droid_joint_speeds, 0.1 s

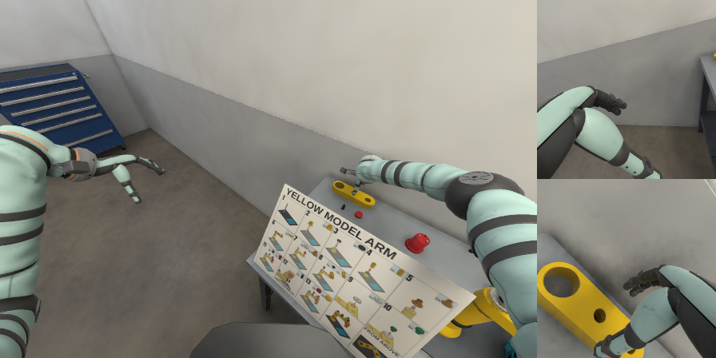R joints 80 45 -108 51 82 -51 100, 653 -370 66, 0 1 -100, 77 -64 0, 74, tips 12 -4 104, 20 82 105, 6 82 105. L joints 23 49 20 123 114 -121 75, 419 309 309, -3 -42 -91, -100 9 0, 81, tips 13 10 103, 18 -89 104, 3 -90 105. Torso joints 298. Base. Head 2 40. Camera 115 3 631, 72 2 -70, 3 -100 0

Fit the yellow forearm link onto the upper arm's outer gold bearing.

[-0.04, -0.08, 0.01, -0.11, 0.03, -0.02, 0.00, 0.09, 0.000, 0.000, 0.000, 0.000, 0.000, 0.000, 0.000, 0.000, 0.000, 0.00, 0.00, 0.00, 0.00, 0.00, 0.00, 0.00, 0.00, 0.000, 0.000, 0.000, 0.000, 0.000, 0.000, 0.000, 0.000, 0.000, 0.000, 0.000, 0.000, 0.00, 0.00, 0.00]
